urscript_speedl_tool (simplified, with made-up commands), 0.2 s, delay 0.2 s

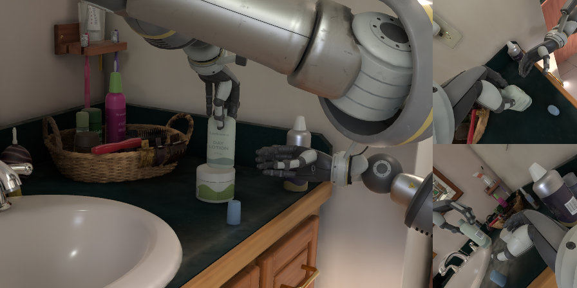R 112 365 1259, -93 1 -37, -37 0 93, 56, tips 13 5 105, 17 73 106, 3 74 105, -10 75 102, -23 76 91. L 25 292 1239, 0 100 0, -41 -1 -91, 21, tips 14 -22 104, 18 -55 105, 3 -56 105, -11 -52 102, -23 -52 92. Camera 1318, 1 26 97, 100 -4 0

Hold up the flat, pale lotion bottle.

right: speedl(in_tool([0.000, 0.000, 0.000, 0.00, 0.00, 0.00]), a=5)
right: rq_move(77)
right: set_thumb([0.000, 0.000, 0.000])
right: set_index([0.000, 0.000, 0.000])
right: set_middle([0.000, 0.000, 0.000])
right: set_ring([0.000, 0.000, 0.000])
right: set_little([0.000, 0.000, 0.000])
left: speedl(in_tool([0.060, -0.016, -0.011, 0.02, 0.04, -1.21]), a=5)
left: rq_move(236)
left: set_thumb([0.000, 0.000, 0.000])
left: set_index([0.000, 0.000, 0.000])
left: set_middle([0.000, 0.000, 0.000])
left: set_ring([0.000, 0.000, 0.000])
left: set_little([0.000, 0.000, 0.000])
